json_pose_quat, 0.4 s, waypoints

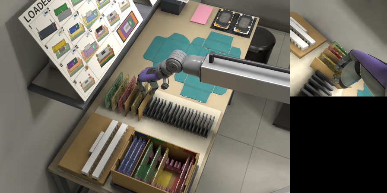R 891 246 114, 0 0 -100, 94 34 0, 16, tips 15 32 122, 24 63 123, 6 63 123, -8 31 78, -18 32 70. Base. Camera 292 946 1205, 42 -48 -77, -76 -65 0
{"arm": {"position": [0.891, 0.246, 0.114], "rotation": [0.001, 0.575, 0.818, -0.001], "gripper": 0.016, "thumb": [0.015, 0.032, 0.122], "index": [0.024, 0.063, 0.123], "middle": [0.006, 0.063, 0.123], "ring": [-0.008, 0.031, 0.078], "little": [-0.018, 0.032, 0.070]}, "base": [0.000, 0.000, 0.000]}

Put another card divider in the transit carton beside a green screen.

{"arm": {"position": [0.890, 0.247, 0.091], "rotation": [0.001, 0.578, 0.816, 0.001], "gripper": 0.008, "thumb": [0.015, 0.037, 0.122], "index": [0.024, 0.060, 0.123], "middle": [0.006, 0.058, 0.123], "ring": [-0.008, 0.031, 0.077], "little": [-0.018, 0.033, 0.070]}}
